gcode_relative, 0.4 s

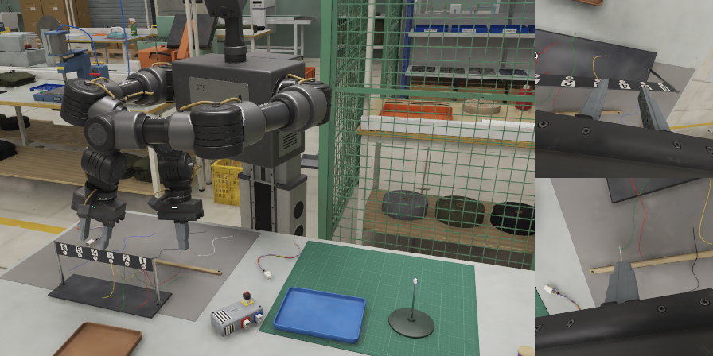R 374 58 889, 14 15 -98, 29 -95 -11, 0. L 570 -30 972, 9 -29 -95, 27 -91 31, 44. Base. Camera 1154 894 1537, -75 -54 -38, -58 82 -3

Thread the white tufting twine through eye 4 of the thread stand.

T1 G91 G1 X-0.2 Y-0.5 Z-0.1 A0.3 B-0.3 C-0.1 S0.0
